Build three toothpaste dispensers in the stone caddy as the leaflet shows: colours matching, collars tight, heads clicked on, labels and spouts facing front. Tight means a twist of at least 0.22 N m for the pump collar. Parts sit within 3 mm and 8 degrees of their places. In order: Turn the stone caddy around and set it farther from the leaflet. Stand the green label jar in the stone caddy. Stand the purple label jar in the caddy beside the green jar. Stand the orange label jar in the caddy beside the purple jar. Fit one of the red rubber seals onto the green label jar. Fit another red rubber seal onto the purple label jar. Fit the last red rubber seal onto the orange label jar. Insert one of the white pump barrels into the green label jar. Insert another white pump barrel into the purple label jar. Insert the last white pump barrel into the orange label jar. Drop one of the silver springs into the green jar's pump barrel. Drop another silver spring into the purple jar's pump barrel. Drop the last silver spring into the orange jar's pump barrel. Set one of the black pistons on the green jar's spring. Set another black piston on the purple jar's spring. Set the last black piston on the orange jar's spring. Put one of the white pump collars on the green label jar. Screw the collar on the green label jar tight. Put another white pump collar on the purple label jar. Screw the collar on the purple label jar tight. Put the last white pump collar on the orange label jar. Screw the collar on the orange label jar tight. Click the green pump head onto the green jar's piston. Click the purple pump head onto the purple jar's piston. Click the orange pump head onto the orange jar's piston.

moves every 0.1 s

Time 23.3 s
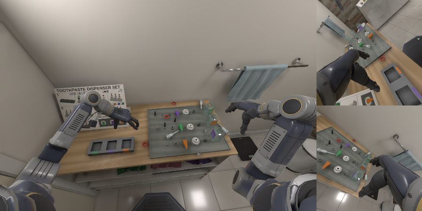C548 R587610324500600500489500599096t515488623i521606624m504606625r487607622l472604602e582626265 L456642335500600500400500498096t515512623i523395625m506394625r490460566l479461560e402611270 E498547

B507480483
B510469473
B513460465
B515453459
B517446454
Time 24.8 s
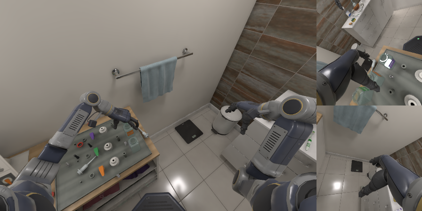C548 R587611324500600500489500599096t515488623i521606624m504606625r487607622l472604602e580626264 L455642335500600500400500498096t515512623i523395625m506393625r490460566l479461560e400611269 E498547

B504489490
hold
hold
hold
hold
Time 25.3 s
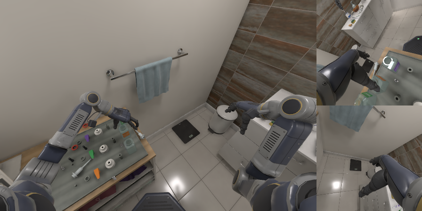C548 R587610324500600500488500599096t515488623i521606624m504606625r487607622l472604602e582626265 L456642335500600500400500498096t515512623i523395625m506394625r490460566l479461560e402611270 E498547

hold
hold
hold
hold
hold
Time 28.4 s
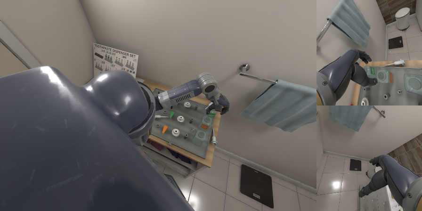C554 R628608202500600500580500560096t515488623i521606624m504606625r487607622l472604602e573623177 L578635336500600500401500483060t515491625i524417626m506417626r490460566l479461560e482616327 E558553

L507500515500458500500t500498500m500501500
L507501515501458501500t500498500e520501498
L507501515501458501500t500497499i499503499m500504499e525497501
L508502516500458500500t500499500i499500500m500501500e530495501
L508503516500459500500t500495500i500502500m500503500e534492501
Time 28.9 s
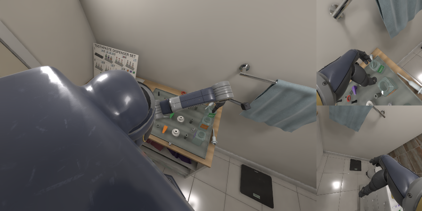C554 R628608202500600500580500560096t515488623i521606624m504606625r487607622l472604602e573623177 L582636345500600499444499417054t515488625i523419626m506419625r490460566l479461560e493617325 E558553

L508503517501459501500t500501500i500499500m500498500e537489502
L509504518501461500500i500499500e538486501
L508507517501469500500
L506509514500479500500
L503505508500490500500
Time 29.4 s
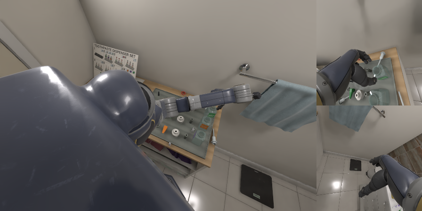C554 R628608202500600500580500560096t515488623i521606624m504606625r487607622l472604602e573623177 L587640354500600500498500400056t515489625i523418626m506418625r490460566l479461560e510611325 E558553

L500501503
hold
L498500499500500500500
L499501499
L499510500500497500500
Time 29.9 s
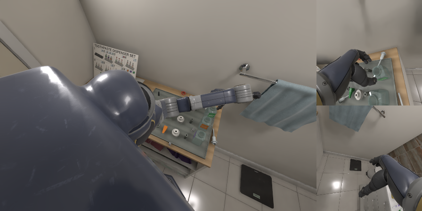C554 R628608202500600500580500560096t515488623i521606624m504606625r487607622l472604602e573623177 L587640354500600500499500400056t515489625i523418626m506417625r490460566l479461560e511611325 E558553

L499520500500495500500
L499521500
L499517500
L499513500
L499509500
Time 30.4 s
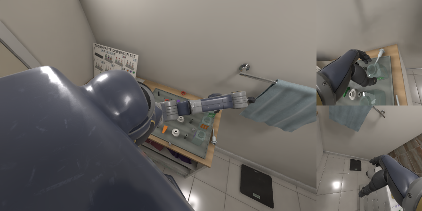C554 R628608202500600500580500560096t515488623i521606624m504606625r487607622l472604602e573623177 L587650354500600500503500400056t515489625i523418626m506417625r490460566l479461560e510613322 E558553

L499504499
hold
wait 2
Lt500492500i500508500m500508500
Lt500488500i500512500m500512500
Lt500488500i500512500m500512500
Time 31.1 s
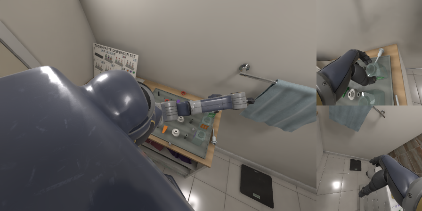C554 R628608202500600500580500560096t515488623i521606624m504606625r487607622l472604602e573623177 L587651354500600500503500400043t515482625i524425626m506425625r490460566l479461560e510614322 E558553

Lt500489500i500513500m500512500
Lt500490500i500506500m500510500
Lt500497499i500502499m500501499
Lt501489497i499503498m500502498r500500498l500499498
Lt501483495i499507498m499506497r500500497l501500497
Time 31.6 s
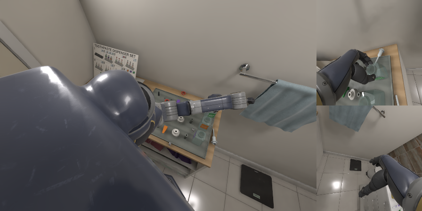C554 R628608202500600500580500560096t515488623i521606624m504606625r487607622l472604602e573623177 L587651354500600500503500400032t515478625i524431626m507430626r490460565l479461559e510614322 E558553

Lt501483495i499508498m499507497l501499497
Lt501482496i499511498m500510497r500500497l501499497
Lr500500497
Lr500500497l500500498
Lt502482495r500500497l500500498
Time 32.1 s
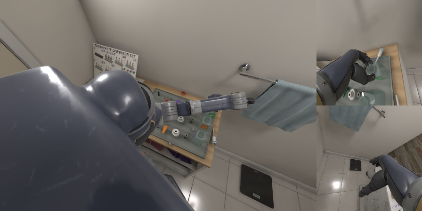C554 R628608202500600500580500560096t515488623i521606624m504606625r487607622l472604602e573623177 L587651354500600500503500400030t515477625i525432626m507431625r490460560l479460555e510614322 E558553

L496491501
L491475502r500499498l500499498
L478464506e489497510
L460464511e474502511
L446471514500501500500i498510497r499499499l500499499e463509506
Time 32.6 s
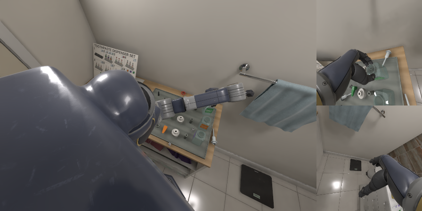C554 R628608202500600500580500560096t515488623i521606624m504606625r487607622l472604602e573623177 L577638357500600500503500400030t515477624i525432626m507431625r491459557l479459552e503614325 E558553

L439479516500502500500e457513500
L437485517500502500500e456513494
L437489517500503501500r500499499e457513488
L437492517500503501500e459513482
L437494517500503501500e462512478
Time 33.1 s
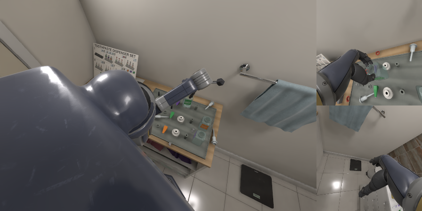C554 R628608202500600500580500560096t515488623i521606624m504606625r487607622l472604602e573623177 L543630366500600500498500400030t515477624i524432626m507431625r490458556l478458551e479622320 E558553

L437496516500504500500e466511475
L437497516500504500500
L437497517500503501500
L437498517500503501500
L436500517500504500500
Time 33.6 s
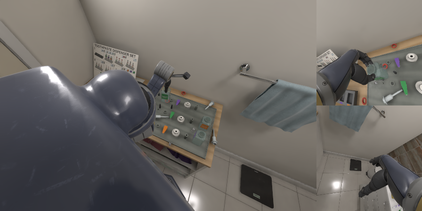C554 R628608202500600500580500560096t515488623i521606624m504606625r487607622l472604602e574623177 L509629376500600500491500400030t515477624i524432626m507431625r490458556l478458551e465627306 E558553

L436500517500504500500e496505482
L436501517501504501500e506505489
L437502516501504501500t503482496e507503498
L437503516500504501500e503499506
L437503517500504501500e498495513
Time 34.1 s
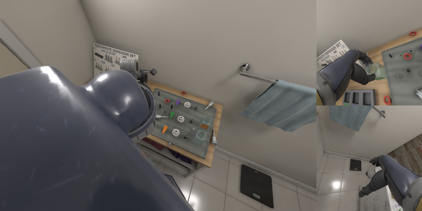C554 R628608202500600500580500560096t515488623i521606624m504606625r487607622l472604602e574623177 L474630386500600500483500401030t516477624i524432626m507432625r490458556l478458551e465628302 E558553

L437504517500504500500e493492516
L437504516500504500500e490490519
L436504516501503501500e487487521
L437504516501503501500e485484523
L437505516501503500500e484479526
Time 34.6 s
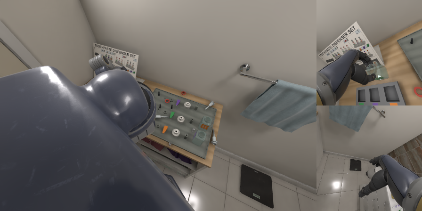C554 R628608202500600500580500560096t515488623i521606624m504606625r487607622l472604602e574623177 L439634396500600500476500403030t516477625i524432626m506432625r490458556l478458551e459622313 E558553

L438506516500503500500e480475526
L439507516500503501500
L441508515
L447508513501501501500
L456509510
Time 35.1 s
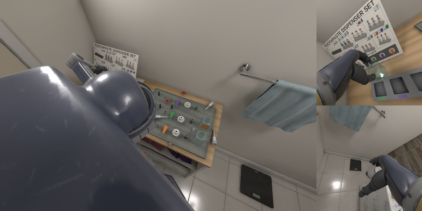C554 R628608202500600500580500560096t515488623i521606624m504606625r487607622l472604602e574623177 L407639405501600500472500404030t516477625i524432626m506432625r490458556l478458551e444604325 E558553

L470507506
L487503502
hold
hold
hold
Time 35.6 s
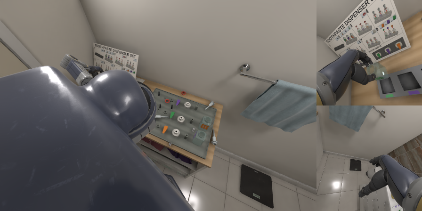C554 R628608202500600500580500560096t515488623i521606624m504606625r487607622l472604602e574623177 L399641407500600500472500404030t516477625i524432626m506432625r490458556l478458551e440597327 E558553

hold
hold
L499498497
L500498497
hold
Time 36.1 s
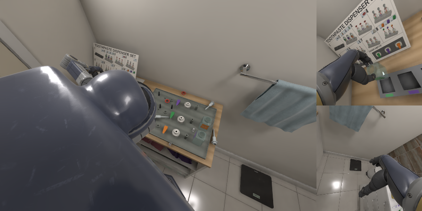C554 R628608202500600500580500560096t515488623i521606624m504606625r487607622l472604602e574623177 L399641407500600500472500404030t516477625i524432626m506432625r490458556l478458551e440598327 E558553

hold
hold
L493500488t501481496
L488502477501500501500
L486503473
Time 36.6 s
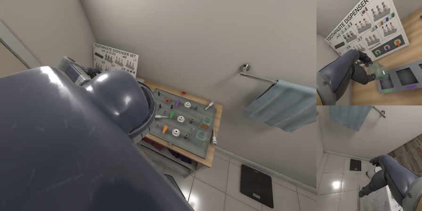C554 R628608202500600500580500560096t515488623i521606624m504606625r487607622l472604602e574623177 L396642402499600501472501404030t516477625i524432626m506432625r490458556l478458551e439601324 E558553

L488503476500500501500e502509493
L493503485e504504500
L498503495e503501502
Le501500502
L500499499
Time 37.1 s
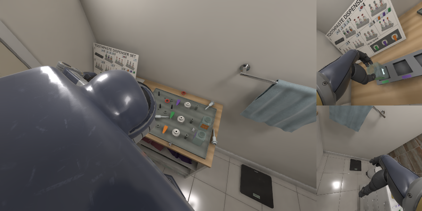C554 R628608202500600500580500560096t515488623i521606624m504606625r487607622l472604602e574623177 L393644396499600501472500404030t516477625i524432626m506432625r490458556l478458551e441603323 E558553

hold
hold
L500500499
L500502499
L500504499
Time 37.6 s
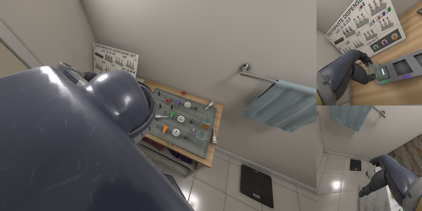C554 R628608202500600500580500560096t515488623i521606624m504606625r487607622l472604602e574623177 L393645396499600501472500404030t516477625i524432626m506432625r490458556l478458551e441603323 E558553

L500504498e503500502
L500504498e504499503
L500504499e502500502
L499504499e501500501
L499504499e501500501
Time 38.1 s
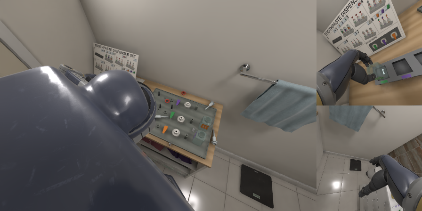C554 R628608202500600500580500560096t515488623i521606624m504606625r487607622l472604602e574623177 L393648396499600501472500404030t516477625i524432626m506432625r490458556l478458551e442603324 E558553

L500504499
L500504498
L500503498
hold
hold
Lt500488497i498506498m500506498
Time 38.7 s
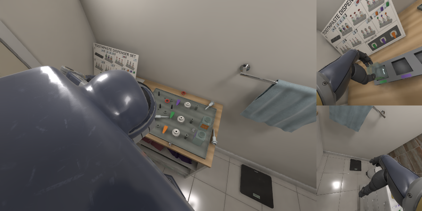C554 R628608202500600500580500560096t515488623i521606624m504606625r487607622l472604602e574623177 L393650396499600501472500404031t515477625i524432625m506431625r490458556l478458551e442604324 E558553

Lt500497500i500502500m500501500
Lt500501500i500499500m500499500
L501496498500501500500t500502500i500498500m500498500
L508487494500502500500t500503500i500497500m500497500
L519478490500504500500t500504500i500494500m500495500r500500501l500500501e516512500
L536480481500508500500t500510500i500488500m500488500r500500503l500502503e528522498
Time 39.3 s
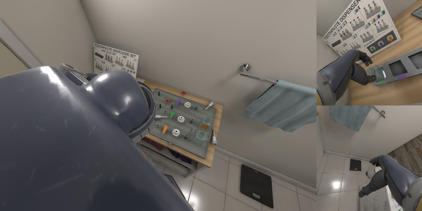C554 R628608202500600500580500560096t515488623i521606624m504606625r487607622l472604602e574623177 L399644393498600501467500406041t515482625i524426626m506426626r490458557l478458552e446607323 E558553

L550486473500511500500m500490500r500501503l501503504
L557491469499513499500t500505499r500502506l500501504
L558492469499515499500l500500503
L558494469499517499500r500500504l500500503
L558495468499517499500r500500502
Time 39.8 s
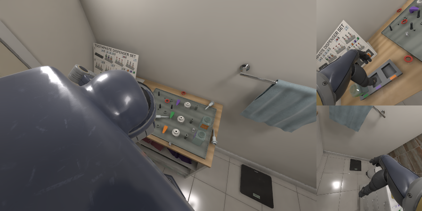C554 R628608202500600500580500560096t515488623i521606624m504606625r487607622l472604602e574623177 L430639377498600501443500418056t515489624i524418626m506417626r490459564l478460558e463622315 E558553

L559496469499518498500r500500502e521518474
L559496469499519498500l501500501
L556497470499519499500r500500501
L553497472500518499500r500500501l500500501e506512469
L554498471499519499500e495510463
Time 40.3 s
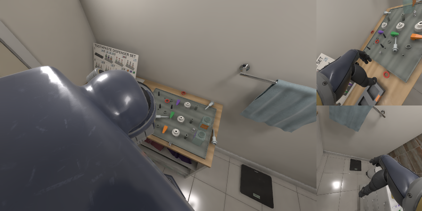C554 R628608202500600500580500560096t515488623i521606624m504606625r487607622l472604602e574623177 L461637361498600502419499442056t515489624i524418626m506417626r490460566l479461559e472630299 E558553

L557498469499520498500e496507465
L559498469499520498500e501505470
L559499470499520499500e504503476
L559499470499520499500e508503481
L559499470499519499500e511503485
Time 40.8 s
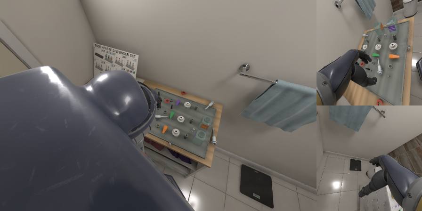C554 R628608202500600500580500560096t515488623i521606624m504606625r487607622l472604602e574623177 L494637344499600501403499477056t515489624i524418626m506417626r490460566l478461559e473633284 E558553

L559499470499519499500e515503488
L558499470500518499500e516501490
L558500469500517499500
L557500469499516499500
L557500470499516499500
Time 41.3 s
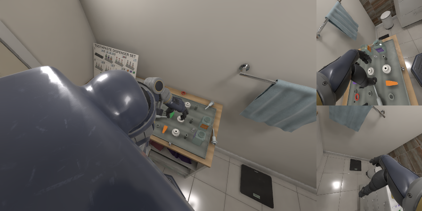C554 R628608202500600500580500560096t515488623i521606624m504606625r487607622l472604602e573623177 L526636327499600500400499510056t515489624i524418626m506417626r490460566l478461559e478634280 E558553

L557501471500515499500
L557502471500512499500
L556503471500510499500e496496533
L548505475499507498500e499496530
L536507481
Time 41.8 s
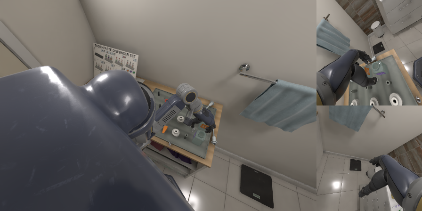C554 R628608202500600500580500560096t515488623i521606624m504606625r487607622l472604602e573623177 L555638312499600500404499529056t515489624i524418626m506417626r490460566l478461559e476632294 E558553

L520505489500500499500
L507502497
hold
hold
hold
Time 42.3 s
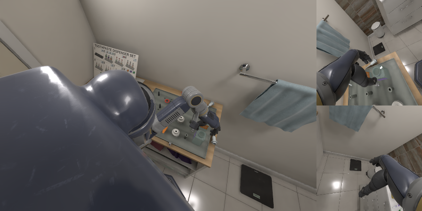C554 R628608202500600500580500560096t515488623i521606624m504606625r487607622l472604602e573623177 L559639310500600500404500528056t515489624i524418626m506417626r490460566l478461559e477632296 E558553

hold
hold
L498500501
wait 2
L499500500
hold
L499504500
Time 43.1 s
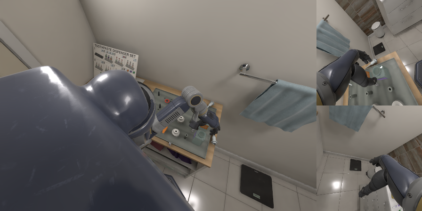C554 R628608202500600500580500560096t515488623i521606624m504606625r487607622l472604602e573623177 L559640311500600500404500528056t515489624i524418626m506417626r490460566l478461559e477632296 E558553

L500514500
L500521499500501499500
L500520499
L499516500
L499511500
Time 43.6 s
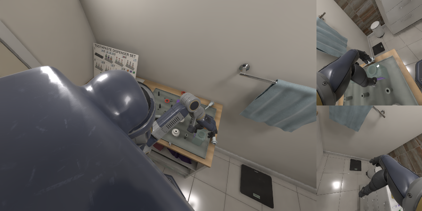C554 R628608202500600500580500560096t515488623i521606624m504606625r487607622l472604602e573623177 L559649311500600500404500529056t515489624i524418626m506417626r490460566l478461559e477633287 E558553

L499508500
hold
hold
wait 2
Lt500497501i499502500m500503500
Lt500489501i499511500m500512500
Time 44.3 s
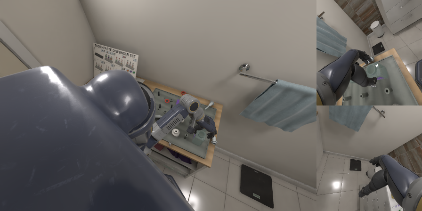C554 R628608202500600500580500560096t515488623i521606624m504606625r487607622l472604602e573623177 L559651311500600500404500529055t515488624i524418626m506418626r490460566l478461559e477633285 E558553

Lt500488500i500512500m500513500
Lt500489500i500513500m500513500
Lt500488500i500512500m500509500
Lt500500499i500502499m500502499
Lt500494498i499503499m500504498r500500499
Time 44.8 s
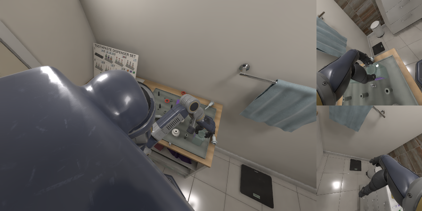C554 R628608202500600500580500560096t515488623i521606624m504606625r487607622l472604602e573623177 L559651311500600500404500529032t515479626i524432626m506431627r490460566l478461559e477633285 E558553

Lt501486496i499505498m500506497r500500497l501500498
Lt501481495i499508498m499508497
Lr500500497l501499497
Lt501482496i499510498m500510497r500500497
Lr500500497l500500498
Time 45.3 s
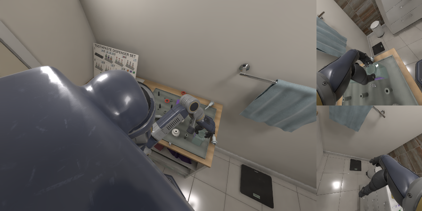C554 R628608202500600500580500560096t515488623i521606624m504606625r487607622l472604602e573623177 L559651311500600500404500529030t515477624i524432626m506432626r490459562l479460556e477633284 E558553

Lt502482496r500500497l500500498
L498498500
L495486502r500499497l500499498
L491471505
L477464513500497500500l500499498
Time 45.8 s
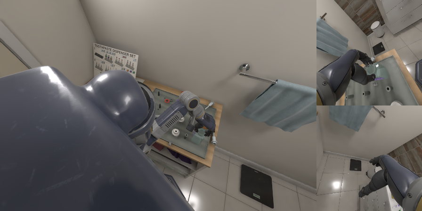C554 R628608202500600500580500560096t515488623i521606624m504606625r487607622l472604602e573623177 L557645312501600500404500529030t515477624i525433626m507432626r490459558l478459553e477633289 E558553

L462464523500494500500r499499498l500499498
L451472529500490500500
L446480531499486501500e493500496
L444487533499483501500e493500495
L444491534500482501500
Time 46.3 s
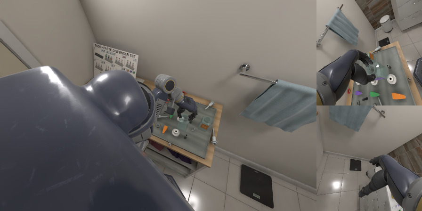C554 R628608202500600500580500560096t515488623i521606624m504606625r487607622l472604602e573623177 L532631328501600500400501508030t515477624i525433626m507432626r490458556l478458551e474633288 E558553

L444494534500481501500
L443495534500479501500
L442497534500478501500
L442499534500478501500
L443501534500477500500e495498509
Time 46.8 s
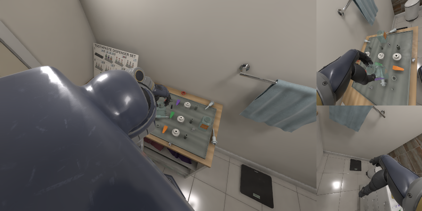C554 R628608202500600500580500560096t515488623i521606624m504606625r487607622l472604602e574623177 L501629346500600500405500469030t515477624i525433626m507432626r490458556l478458551e471632289 E558553

L443501534500476500500e496498512
L443502534500477501500e495497515
L443503534500477501500e493495516
L443504534500477501500e490494516
L443505534500477501500e491494518
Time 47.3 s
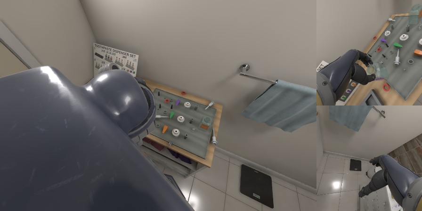C554 R628608202500600500580500560096t515488623i521606624m504606625r487607622l472604602e574623177 L471631365501600500428500431030t515477624i525433626m507432626r490458556l478458551e468630297 E558553

L443506534500478501500
L443507534501479501500
L443507533501480501500e489489521
L443508532500482501500t503481495i498509497r500499500e489487524
L445510533500484501500e486485524
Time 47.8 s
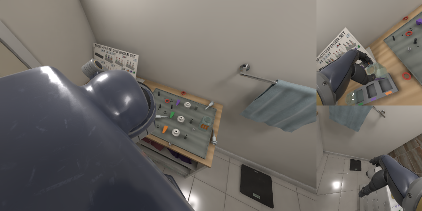C554 R628608202500600500580500560096t515488623i521606624m504606625r487607622l472604602e574623177 L440635384501600499459500409030t516477624i525433626m507432626r490458556l478458551e461624309 E558553

L445511532501486501500e487482525
L454512526501491501500e488482522
L466512520
L480508511
hold
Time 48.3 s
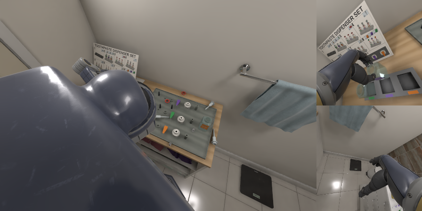C554 R628608202500600500580500560096t515488623i521606624m504606625r487607622l472604602e574623177 L419641397501600499471500404030t517477624i524432625m506432626r490457556l478458551e455616319 E558553

L499500499
Lt501482496
L499499498
L494501489501500501500
L489503478501500502500e505507494
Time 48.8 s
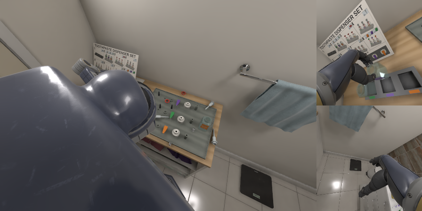C554 R628608202500600500580500560096t515488623i521606624m504606625r487607622l472604602e574623177 L418641396499600500472500404030t516477625i524433625m506432626r490457556l478458551e454616318 E558553

L487504473e508508494
L488504474500500501500e508506496
L491504482500500501500e506504498
L497503493
L499502499
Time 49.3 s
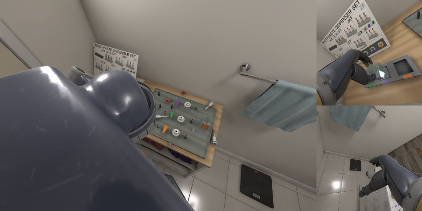C554 R628608202500600500580500560096t515488623i521606624m504606625r487607622l472604602e574623177 L413644386497600501471500404030t516477625i524433625m506432626r490457556l478458551e458619316 E558553

hold
hold
L500499498
Lt500481496
L500501499
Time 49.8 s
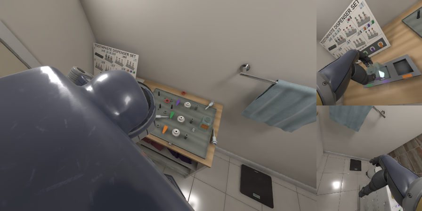C554 R628608202500600500580500560096t515488623i521606624m504606625r487607622l472604602e574623177 L413644386497600501471500404030t516477625i524433625m506432626r490457556l478458551e458619316 E558553

L499503499
L499504498
L499505498
L499507499
L499499499
